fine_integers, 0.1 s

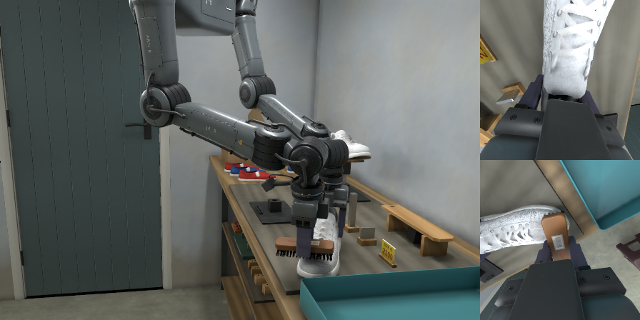R 390 -213 97, -1 14 -99, 6 -99 -14, 35. L 406 -3 60, 0 0 -100, -100 -5 0, 64. Base. Camera 542 -1048 463, -34 92 -21, 94 35 2
38989,-21346,9709,-29979,-895,68,3507,40634,-344,6012,-22740,21668,2,6401,0,0,0

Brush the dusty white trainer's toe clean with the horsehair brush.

38759,-16826,10909,-29973,-894,84,2546,40633,-333,6041,-22733,21688,20,5800,-1,2,0
